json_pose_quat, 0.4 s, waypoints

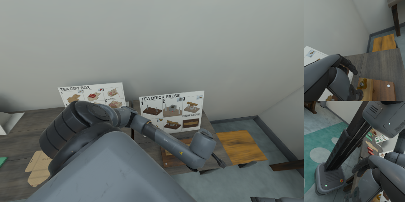R 304 -288 248, -1 1 -100, -66 75 1, 58, tips 17 9 123, 27 84 125, 6 84 124, -16 84 121. L 419 -35 144, -1 0 -100, -100 4 1, 25, tips 17 -18 123, 26 -74 124, 6 -44 75, -13 -41 66. Base. Head 41 50. Camera 108 51 724, 48 42 -77, 65 -76 0
{"right": {"position": [0.304, -0.288, 0.248], "rotation": [0.004, 0.355, -0.935, -0.004], "gripper": 0.058, "thumb": [0.017, 0.009, 0.123], "index": [0.027, 0.084, 0.125], "middle": [0.006, 0.084, 0.124], "ring": [-0.016, 0.084, 0.121]}, "left": {"position": [0.419, -0.035, 0.144], "rotation": [0.005, 0.694, -0.720, -0.002], "gripper": 0.025, "thumb": [0.017, -0.018, 0.123], "index": [0.026, -0.074, 0.124], "middle": [0.006, -0.044, 0.075], "ring": [-0.013, -0.041, 0.066]}, "base": [0.000, 0.000, 0.000], "head": [0.713, 0.879]}

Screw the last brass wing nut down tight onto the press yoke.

{"right": {"position": [0.304, -0.289, 0.247], "ring": [-0.016, 0.085, 0.121]}, "left": {"position": [0.418, -0.037, 0.117], "rotation": [0.004, 0.657, -0.754, -0.003], "gripper": 0.016, "thumb": [0.017, -0.025, 0.123], "index": [0.026, -0.068, 0.124], "middle": [0.006, -0.044, 0.074]}, "head": [0.711, 0.880]}
